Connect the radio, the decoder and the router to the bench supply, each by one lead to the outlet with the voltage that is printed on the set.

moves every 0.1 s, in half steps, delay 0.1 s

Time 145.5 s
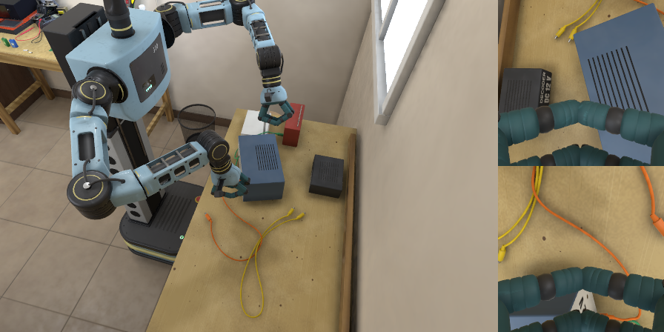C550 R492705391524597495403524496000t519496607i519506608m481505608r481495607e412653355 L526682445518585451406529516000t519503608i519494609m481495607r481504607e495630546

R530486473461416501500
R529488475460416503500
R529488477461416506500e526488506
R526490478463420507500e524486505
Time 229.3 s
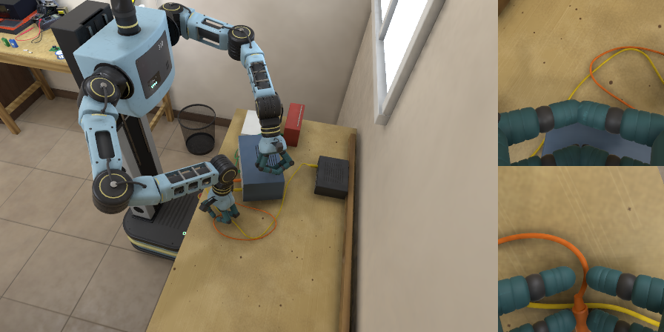C550 R477736390491598485423503563006t519489609i519511609m481512609r481489609e416662364 L524702409515584447403503476000t519503608i519494610m481495607r481505607e494645511

hold
R499498502
Rr500503499
R499498502497500501500m500496498
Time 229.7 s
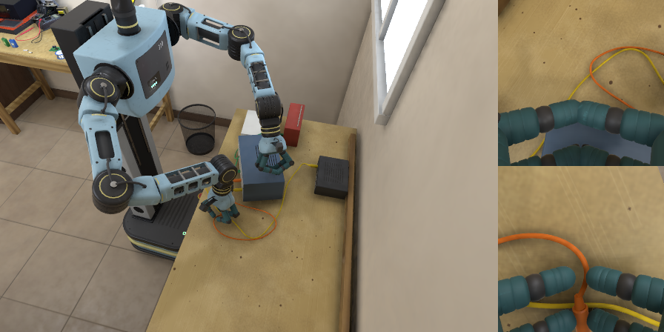C550 R477736390491598485422503563006t519489609i519511609m481512609r481489609e416662364 L524702409515584447403503476000t519503608i519494610m481495607r481505607e494645511

R500500504497500503500
R500502504
R499506504
Rr500504498
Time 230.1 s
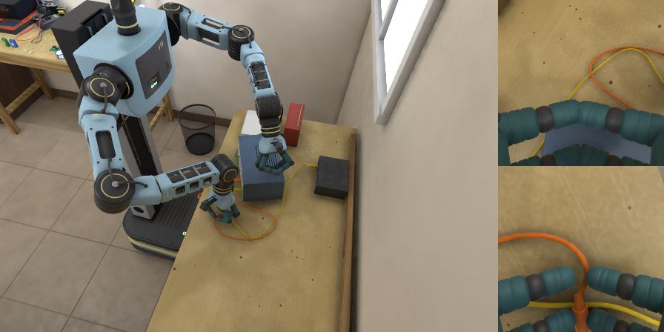C550 R478736390490598484422503563006t519489609i519511609m481511609r481488609e417663365 L524702409515584447403503476000t519503608i519494610m481495607r481505607e494645511

R497504501
hold
hold
hold
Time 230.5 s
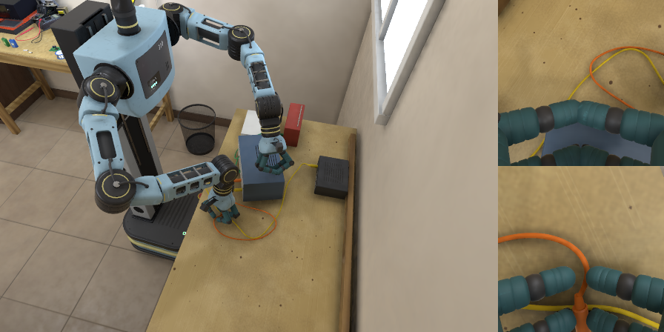C550 R477737390490598483422503563006t519489609i519511609m481512609r481489609e417663365 L524702409515584447403503476000t519503608i519494610m481495607r481505607e494645511

Rt500494500i500506500m500502498r500497498
Rm500503498r500496498
Rm500504498r500496498
Rm500504500r500497500
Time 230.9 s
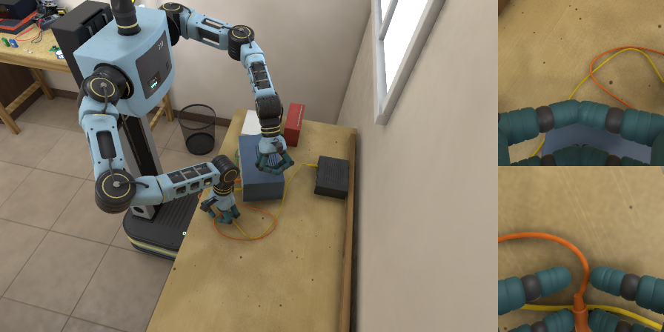C550 R478737390490598483422503563017t519483609i519516609m481514608r481485608e417663365 L524702409515584447403503476000t519503608i519494610m481495607r481505607e494645511

Rm500503501
Rr500498501
Rm500501501r500499501
hold
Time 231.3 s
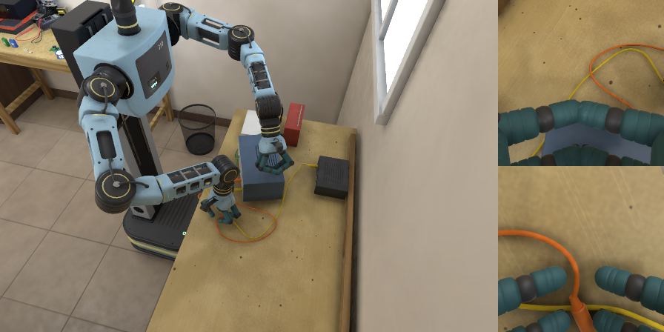C550 R478737390490598483422503563018t519483609i519517609m481517609r481483609e417663365 L524702409515584447403503476000t519503608i519494610m481495607r481505607e494645511

hold
R499496497507488499500
R497494490515476495500
R497496486520466493500
R497498486521464491500
